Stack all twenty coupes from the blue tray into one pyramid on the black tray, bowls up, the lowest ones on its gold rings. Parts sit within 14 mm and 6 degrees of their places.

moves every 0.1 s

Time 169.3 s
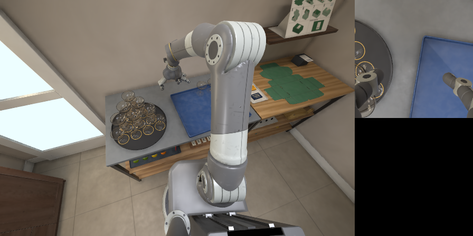C556 R488651418488597522588500547100t500437676i530623659m500560678r470625657e532539323

R552508512500503500500e523503505
R550509511500502500500
R551509512500502500500
R551508512500503500500
R551508512500503500500
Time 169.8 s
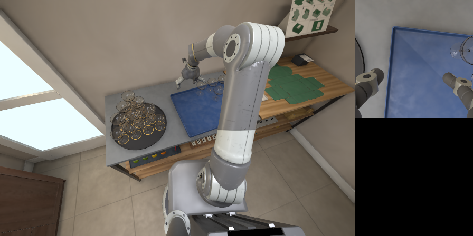C556 R519656426489597523591500542100t500437676i530623659m500560678r470625657e544541326

R550509512500503500500
R550509512
R551509512501502499500
R551510511501503500500e524511507
R550509511e526513507
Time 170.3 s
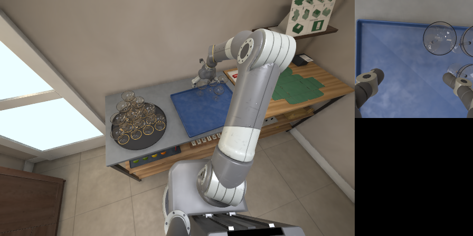C556 R546662433490597524593501538100t500437676i530623659m500560678r470625657e555546330

R551510511500502500500e524514508
R550512512500502499500e523516509
R549513512501502499500e523518509
R547515511e522520509
R544516510501501500500
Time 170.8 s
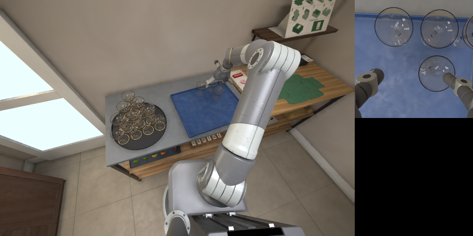C556 R573669439491597524593500536100t500437676i530623659m500560678r470625657e568556335

R537516509
R528515506500501500500
R518511504
R511507502
R505503501
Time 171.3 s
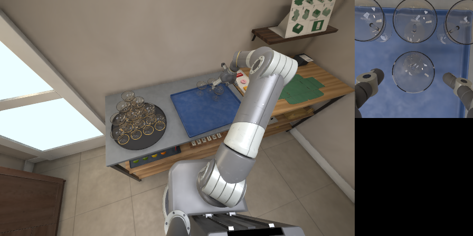C556 R585675442491597524594501535100t500437676i530623659m500560678r470625657e575564339

R501501500
hold
hold
R500513500t500501500i500502498m500499500
R500526500t500504500i500500499m500494500r500497503
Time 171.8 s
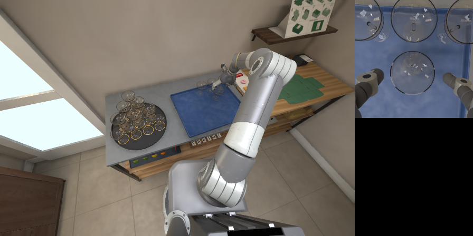C556 R585677443491597524594500535100t500437676i530623659m500560678r470625657e575565340

R499527500t500503500i500502498m500497500r500500499
R500517500t500511500m500490500
R500507500t500510500m500488500r500501499
Rt500509500m500489500
Rt500497500i500503497m500498500r500503497
